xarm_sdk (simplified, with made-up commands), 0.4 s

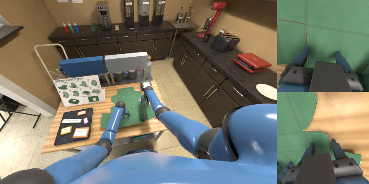R 602 -177 17, -1 14 -99, 3 -99 -14, 59. L 492 58 15, 1 0 -100, 0 -100 0, 90. Base. Camera 101 -15 896, 60 -12 -79, -19 -98 0
right.set_servo_cartesian([601.9, -177.0, 17.4, -171.7, 0.1, 1.7])
right.set_gripper_position(536)
left.set_servo_cartesian([492.4, 58.0, 14.8, -180.0, -0.5, 0.1])
left.set_gripper_position(811)
base.move(0.0, 0.0, 0.0)

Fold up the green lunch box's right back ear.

right.set_servo_cartesian([602.5, -162.1, 17.6, -171.8, 0.1, 1.7])
right.set_gripper_position(537)
left.set_servo_cartesian([486.6, 59.4, 0.8, -180.1, 0.1, -0.3])
left.set_gripper_position(814)
base.move(0.0, -0.2, 0.0)
